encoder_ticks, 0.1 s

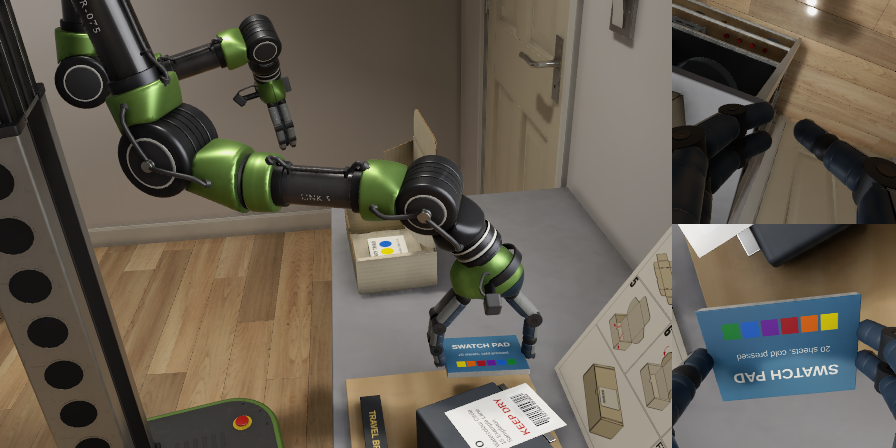R joints 31 6 82 8 -50 160, 498 -469 864, -5 -7 -100, -96 27 3, 100, tips 0 -59 145, 12 57 147, -12 58 146. L joints 0 -19 119 -30 -93 -91, 370 252 932, 13 -17 -98, 2 99 -17, 14, tips 0 16 146, 12 -15 147, -12 -16 147. Torso joints 763. Base. Camera 193 -1073 1423, 18 86 -47, 97 -25 -9
2398,2119,2982,2136,1474,3870,100,0,-59,145,12,57,147,-12,58,146,2048,1836,3402,1705,994,1009,14,0,16,146,12,-15,147,-12,-16,147,763,0,0,2048

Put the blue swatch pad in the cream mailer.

2372,2119,3021,2122,1411,3762,85,0,-45,146,12,45,148,-12,46,147,2048,1837,3401,1705,994,1009,14,0,15,145,12,-15,146,-12,-15,147,763,0,0,2048
